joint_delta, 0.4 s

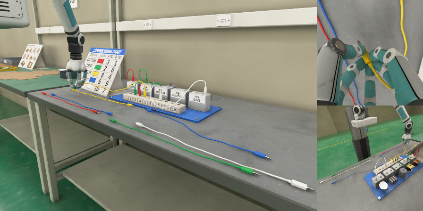R joints -34 68 75 8 36 95, 563 370 64, -3 8 -100, 38 -92 -9, 12, tips 0 -25 145, 10 -5 146, 5 6 145, -5 7 144, -11 -4 147. Torso joints 851. Camera -80 -672 302, 77 57 -29, 59 -80 2

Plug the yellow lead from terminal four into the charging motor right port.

R507446543433510533505t500522487i468511473m481474473r518475474l535512471
